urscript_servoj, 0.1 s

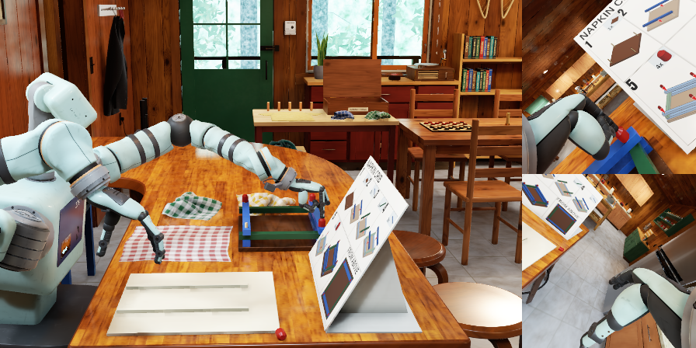R joints 76 136 -45 119 138 -83 49, 359 -440 1242, 1 0 -100, 98 -17 1, 81, tips 13 -10 103, 18 89 104, 3 90 105. L joints 107 66 -101 86 68 -41 83, 709 236 1093, 34 -9 -94, -94 -1 -34, 0, tips 18 -37 67, 14 -42 105, 6 -37 63. Torso joints 259. Base. Camera 595 -1439 1626, -3 97 -24, 100 3 0
servoj([1.3260, 2.3758, -0.7798, 2.0765, 2.4109, -1.4434, 0.8602]) # right
rq_move(0) # right
set_thumb([0.013, -0.010, 0.103]) # right
set_index([0.018, 0.089, 0.104]) # right
set_middle([0.003, 0.090, 0.105]) # right
servoj([1.8597, 1.1440, -1.7650, 1.5085, 1.1908, -0.7118, 1.4425]) # left
rq_move(255) # left
set_thumb([0.018, -0.037, 0.067]) # left
set_index([0.014, -0.042, 0.105]) # left
set_middle([0.006, -0.037, 0.063]) # left
set_torso([0.259])
set_base([0.000, 0.000, 0.0000])

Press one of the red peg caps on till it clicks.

servoj([1.3221, 2.3701, -0.7752, 2.0734, 2.4094, -1.4465, 0.8632]) # right
servoj([1.8480, 1.1350, -1.7673, 1.4989, 1.1866, -0.7071, 1.4424]) # left
set_index([0.014, -0.039, 0.104]) # left
set_middle([0.006, -0.037, 0.062]) # left
set_base([0.000, 0.000, -0.0001])
